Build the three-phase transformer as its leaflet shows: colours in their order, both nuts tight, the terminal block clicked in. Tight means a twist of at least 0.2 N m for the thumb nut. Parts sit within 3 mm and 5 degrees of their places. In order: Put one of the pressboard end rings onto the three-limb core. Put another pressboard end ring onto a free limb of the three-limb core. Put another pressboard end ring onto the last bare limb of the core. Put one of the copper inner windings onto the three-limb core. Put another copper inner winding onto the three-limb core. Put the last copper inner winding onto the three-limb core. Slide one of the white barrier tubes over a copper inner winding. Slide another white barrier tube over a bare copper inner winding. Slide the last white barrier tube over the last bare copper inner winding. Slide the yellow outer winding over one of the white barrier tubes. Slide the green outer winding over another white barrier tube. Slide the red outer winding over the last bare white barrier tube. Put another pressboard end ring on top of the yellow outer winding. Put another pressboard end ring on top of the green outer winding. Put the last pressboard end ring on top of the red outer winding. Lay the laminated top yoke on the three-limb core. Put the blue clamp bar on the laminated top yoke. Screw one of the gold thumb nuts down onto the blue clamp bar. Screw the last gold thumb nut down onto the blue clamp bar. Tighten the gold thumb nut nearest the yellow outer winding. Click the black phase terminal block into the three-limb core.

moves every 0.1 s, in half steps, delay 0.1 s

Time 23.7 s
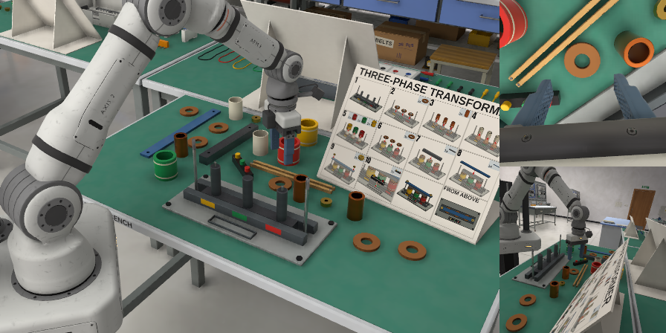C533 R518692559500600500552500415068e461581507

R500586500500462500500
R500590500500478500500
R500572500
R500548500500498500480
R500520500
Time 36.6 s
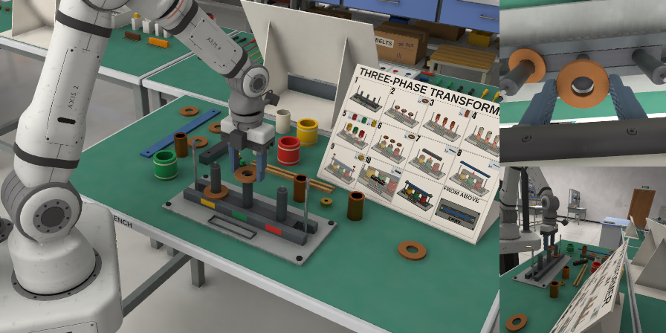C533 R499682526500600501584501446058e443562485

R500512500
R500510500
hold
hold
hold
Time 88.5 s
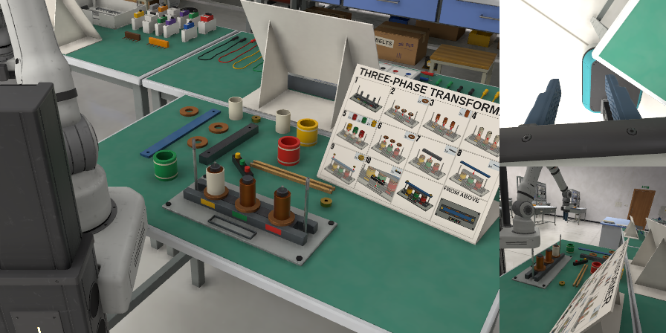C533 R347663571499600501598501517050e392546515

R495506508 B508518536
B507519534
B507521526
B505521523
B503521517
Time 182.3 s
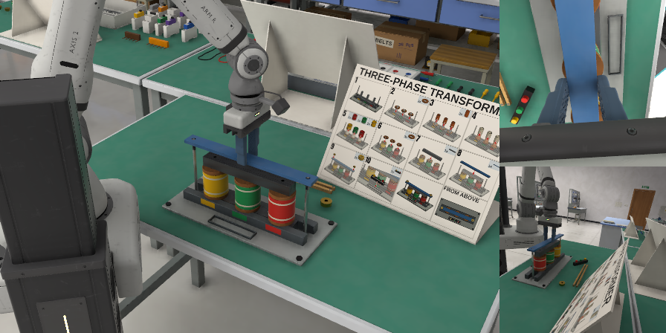C533 R499673526500600501445500416032e440546504

R498526500500500500514
R498516500500500498507
hold
R500500500500500500500
hold
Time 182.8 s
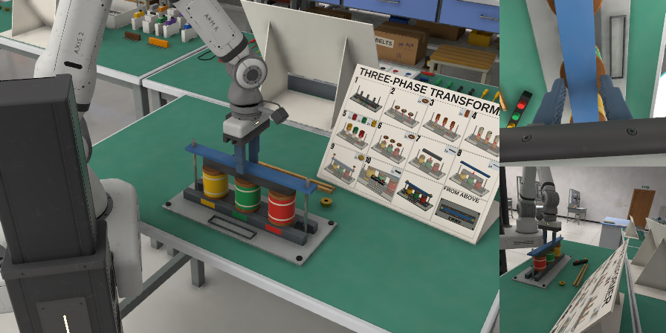C533 R499677526500600500445500416039e443547505

hold
hold
R504484500500496500500
R510468501500488500507
R524460506500466500500
R537464509500444500500
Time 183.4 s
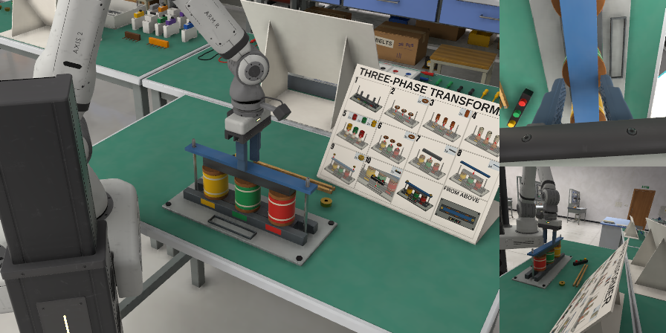C533 R500673526500600501450500413042e440546504

R553478514500426500500
R561492515500418500500
R563504515500412500500
R563510515500412500500
R563514515500412500500
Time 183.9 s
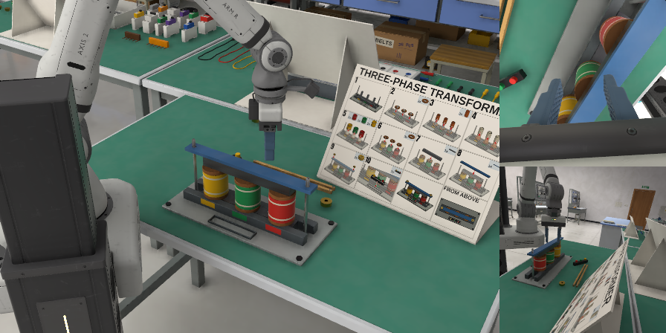C533 R515670530500600501523501403046e450550507

R563518517500412498500
R563522517500410498500
R563528515500410500500
R563534515500412500500
R563546515500412498500
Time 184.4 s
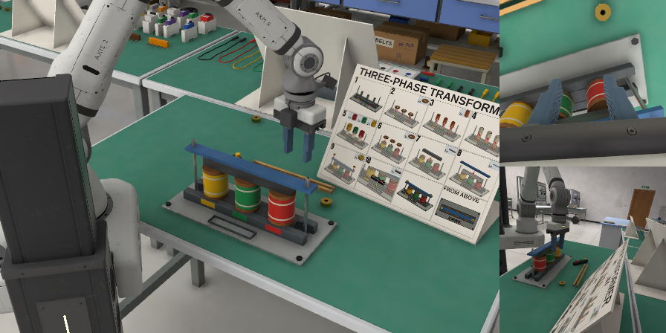C533 R530675534499600501581501441046e464558511

R561562517500412498500
R559578515500416498500
R547590512500434500500
R532590507500456498500
R514572503500478498500
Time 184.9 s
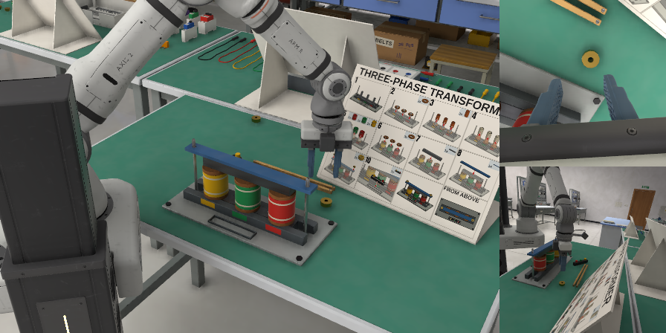C533 R544693538499600500600501504046e480573516

R506546502500490498500
R502520502
R500508500
hold
hold
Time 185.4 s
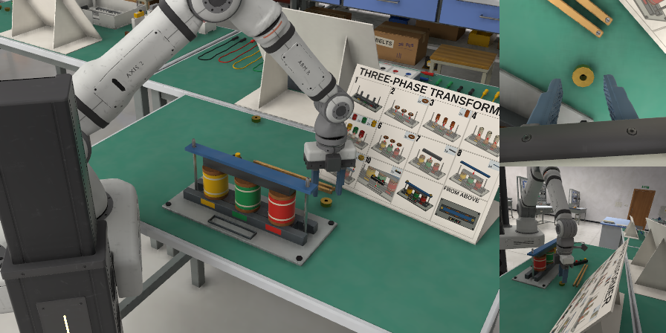C533 R545702538500600500599500512046e483577517

hold
R500506500
R500516500
R500528500
R502534500
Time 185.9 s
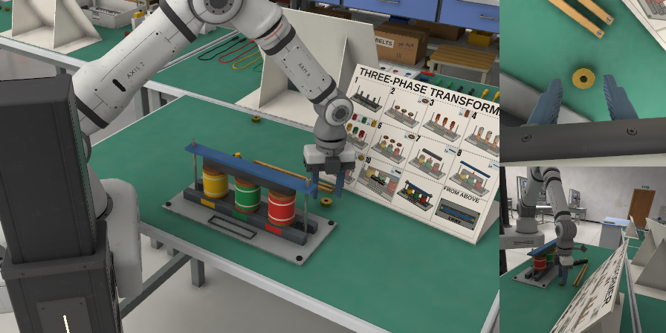C533 R545705538500600500599500511046e485578517

R502530500
R502520500
R500510500
hold
hold
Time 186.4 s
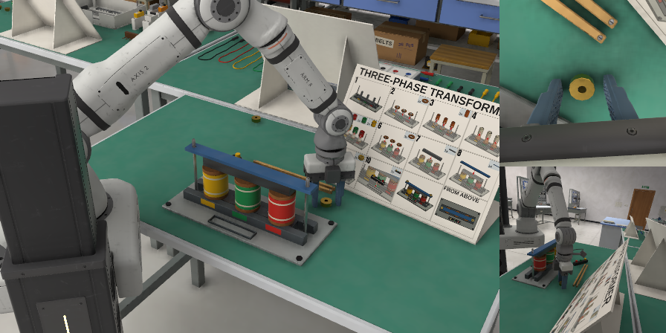C533 R545709538500600500599500511046e487581518

R500500500500500500471
hold
hold
hold
hold
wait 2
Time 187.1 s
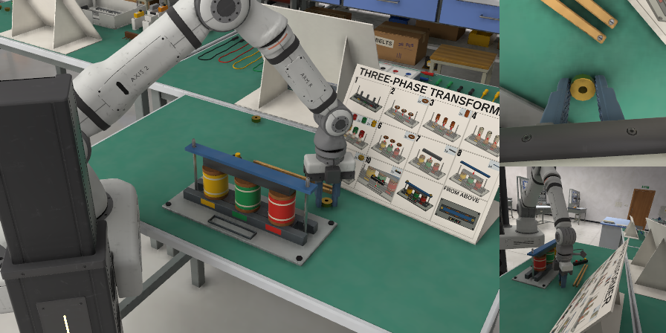C533 R546709538500600500599500511027e487581518

hold
R498484500
R496464500500498500500
R486432501500492500500
R474410504500482500500
R451398506500466500500
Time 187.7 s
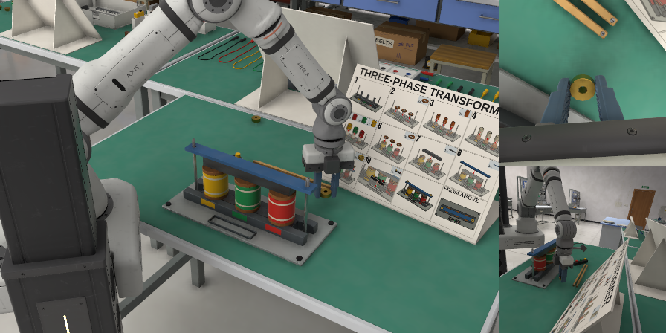C533 R543698538500600500599499517027e480573516

R429398508500450500500
R409410511500438502500
R397422512500428502500
R387438513500422502500
R383448513500418500500
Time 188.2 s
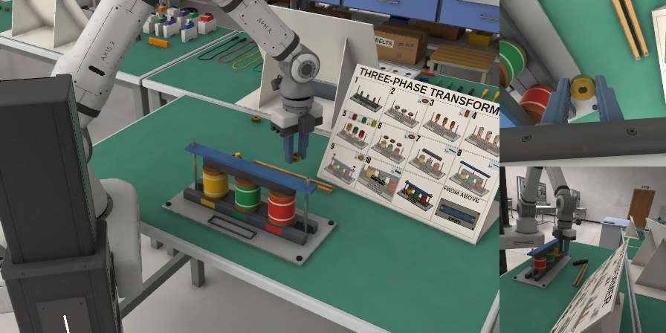C533 R520676541501600501575499566027e457555513

R381458513500416502500
R381464513500416502500
R380468515500416502500
R378470514500416500500
R380472515500416500500
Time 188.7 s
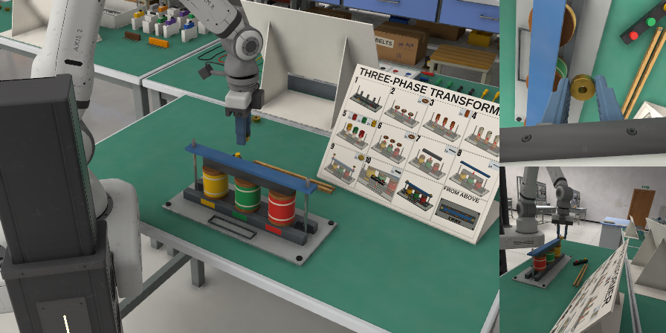C533 R490667544501600501512499599027e433544507

R387476513500420502500
R403490510500432502500
R423508508500446502500
R453522506500466502500
R478524504500484502500
